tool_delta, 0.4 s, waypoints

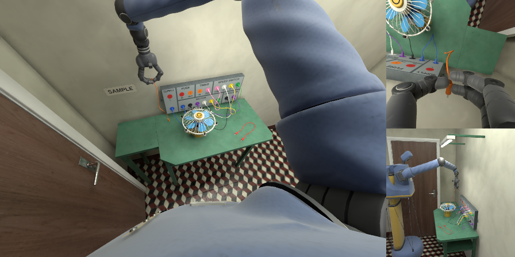R -255 468 722, -2 100 3, -91 0 -41, 0, tips 0 -14 159, 15 6 159, -15 12 162. Base. Head -12 53. Camera 854, 0 80 60, 100 0 0

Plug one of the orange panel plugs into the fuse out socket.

R500500523500499500499t500507496i500496498m500491496 B500500500
